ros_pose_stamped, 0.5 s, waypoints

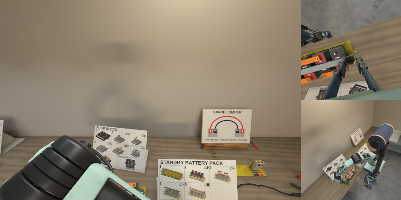R 278 505 121, -1 0 -100, 3 100 0, 33. Base. Camera 11 135 797, 90 0 -44, 0 -100 0
pose: {position: {x: 0.2778, y: 0.5053, z: 0.1205}, orientation: {x: -0.014, y: -1.000, z: -0.001, w: 0.004}}
gripper: {position: 0.0326}
base: {forward: 0.0000, left: 0.0000, turn_left: 0.000}

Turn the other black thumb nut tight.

pose: {position: {x: 0.2779, y: 0.5048, z: 0.1205}, orientation: {x: 0.495, y: -0.869, z: -0.002, w: 0.000}}
gripper: {position: 0.0331}
base: {forward: 0.0001, left: -0.0001, turn_left: 0.000}
